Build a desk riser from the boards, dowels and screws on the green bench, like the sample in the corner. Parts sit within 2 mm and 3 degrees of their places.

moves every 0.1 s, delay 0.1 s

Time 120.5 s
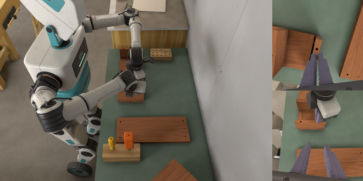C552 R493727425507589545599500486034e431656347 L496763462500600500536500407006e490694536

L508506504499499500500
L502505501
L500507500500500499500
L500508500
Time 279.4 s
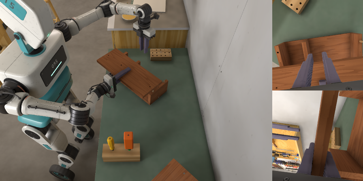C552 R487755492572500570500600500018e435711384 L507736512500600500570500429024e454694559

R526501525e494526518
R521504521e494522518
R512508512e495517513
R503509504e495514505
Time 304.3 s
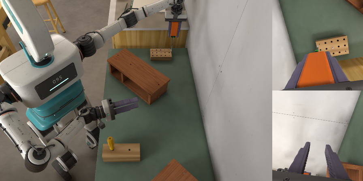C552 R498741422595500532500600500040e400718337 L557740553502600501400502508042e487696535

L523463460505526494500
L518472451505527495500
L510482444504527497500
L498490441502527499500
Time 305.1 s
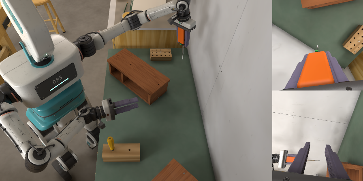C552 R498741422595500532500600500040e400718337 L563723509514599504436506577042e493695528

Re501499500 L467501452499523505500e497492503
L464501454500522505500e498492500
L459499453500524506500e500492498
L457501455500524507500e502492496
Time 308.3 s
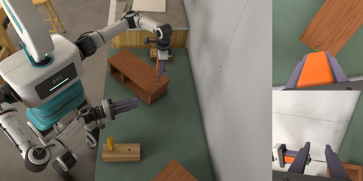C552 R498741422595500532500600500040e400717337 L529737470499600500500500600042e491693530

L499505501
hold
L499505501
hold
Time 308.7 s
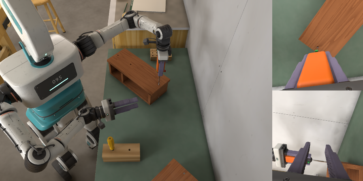C552 R498741422595500532500600500040e400717337 L529737470499600500500500600042e491694530

hold
hold
hold
L498508501
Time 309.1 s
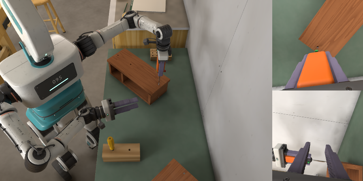C552 R498741422595500532500600500040e400717337 L529737470499600500499500600042e491694530

L498512501
L499517501
L499520501
L499521502
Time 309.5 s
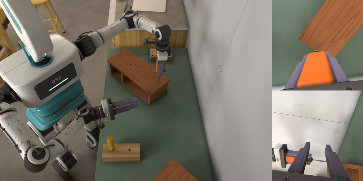C552 R497741422595500532500600500040e400717337 L529738470501600500499500600042e491694530

hold
hold
hold
hold
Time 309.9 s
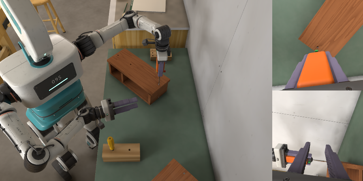C552 R497741422595500532500600500040e400718337 L529738470501600500499500600042e491694530

hold
L499520501
hold
L499520501
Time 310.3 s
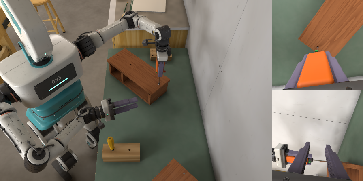C552 R497741422595500532500600500040e400717337 L529738470501600500499500600042e491694530

hold
L499520501
hold
L499520501
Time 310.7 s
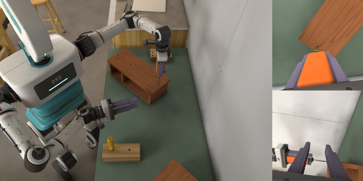C552 R497741422595500532500600500040e400717337 L529739470501600501499499600042e491694530

hold
hold
hold
L499519501
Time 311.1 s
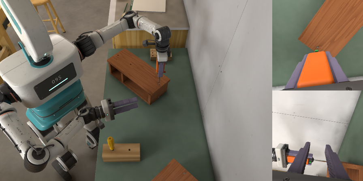C552 R497741422595500532500600500040e400717337 L529739470501600501499499600042e491694530

hold
hold
hold
L499518501
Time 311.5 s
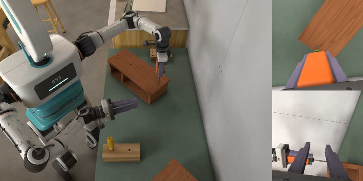C552 R497741422595500532500600500040e400717337 L529739470501600501499499600042e491694530

L499519501
L499519501
L499520501
hold
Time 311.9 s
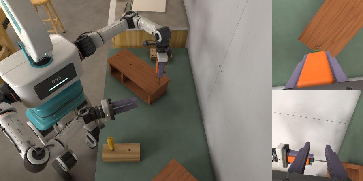C552 R497741422595500532500600500040e400717337 L529740470501600501499499600042e491694530

hold
L499520501
hold
L499520501
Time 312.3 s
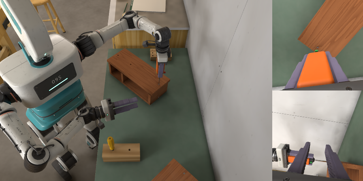C552 R497741422595500532500600500040e400717337 L529740470501600501498499600042e491694530

hold
L499520501
hold
L499520501
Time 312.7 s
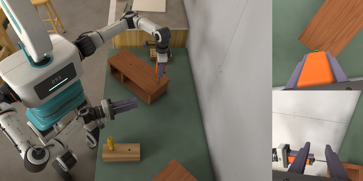C552 R497741422595500532500600500040e400717337 L529740470501600501498499600042e491694530

hold
L499520501
hold
L499520501
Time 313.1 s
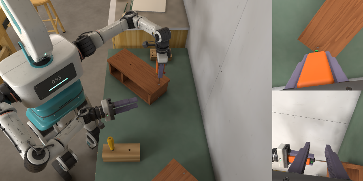C552 R497741422595500532500600500040e400717337 L529741470501600501498499600042e491695531

L499520501
hold
hold
hold
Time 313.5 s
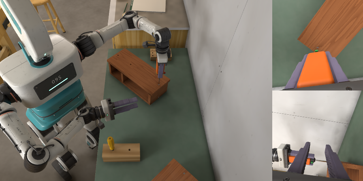C552 R497741422595500532500600500040e400717337 L529741470501600501498499600042e491695531

hold
hold
hold
hold
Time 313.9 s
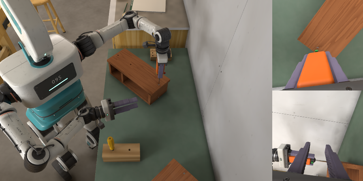C552 R497741422595500532500600500040e400717337 L529741470501600501498499600042e490695531

L499519501
L499519501
L499520501
hold
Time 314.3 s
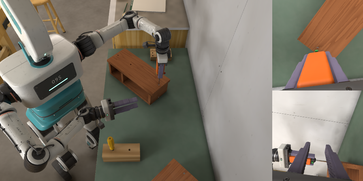C552 R497741422595500532500600500040e400717337 L529742470501600500498500600042e490695531

L499520501
hold
L499520501
hold
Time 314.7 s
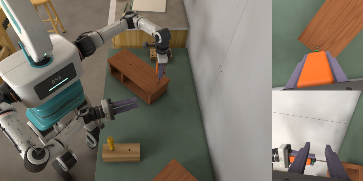C552 R497741422595500532500600500040e400717337 L529742470501600500498500600042e490695531

L499521502
hold
hold
L499520501
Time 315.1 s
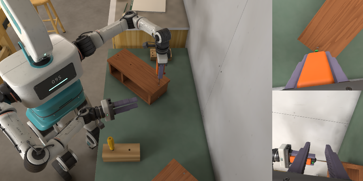C552 R497741422595500532500600500040e400717337 L529742470501600500498500600042e490695531

hold
hold
hold
L498520502
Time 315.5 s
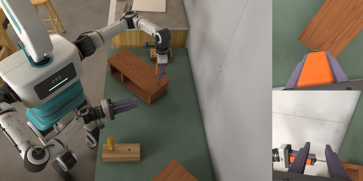C552 R497741422595500532500600500040e400717337 L529742470501600500497500600042e490695531

hold
L499521501
hold
hold
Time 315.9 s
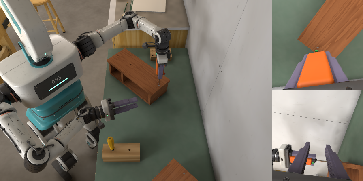C552 R497741422595500532500600500040e400717337 L529743470501600500498500600042e490695531

L499520502
L499517501
L499512501500501502500
L499504500500500501500
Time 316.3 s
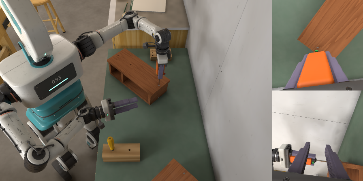C552 R497741422595500532500600500040e400717337 L529743470501600500498500600042e490695531

L499495500
L499487503499499500500
L500482509500497500500
L503486525500492500500
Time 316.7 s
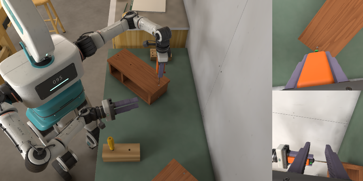C552 R498741422595500532500600500040e400717337 L529739471500600500496500600042e490695531

L505493539500488500500
L505497543500488500500
L505499540501489500500
L505500538501489500500e486507513
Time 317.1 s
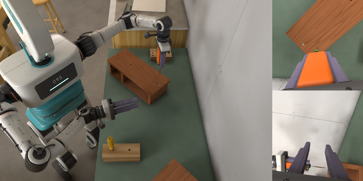C552 R498741422595500532500600500040e400717337 L531736487500600499480501598042e485699537

L506500544500487500500e482502516
L507500556500484500500e478499518
L507500563501482500500e478499516
L507500564501482500500e481496514
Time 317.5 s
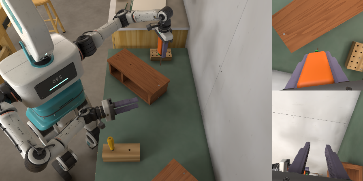C552 R498741422595500532500600500040e400717337 L534737509500600499459501591042e477701543

Re500501499 L507504562500482500500e481490512
Re500501500 L508509562500482500500e482484510
L508515560501482500500e485479507
L508523557501482500500e490482504
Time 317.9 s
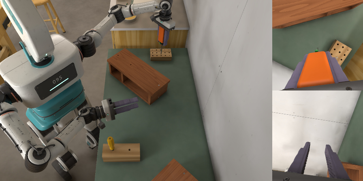C552 R498741422595500532500600500040e400717337 L537740537499600498435500576042e468697549

L508530554501482499500
L507534550501482499500
L505531541501485499500
L504523528501490500500
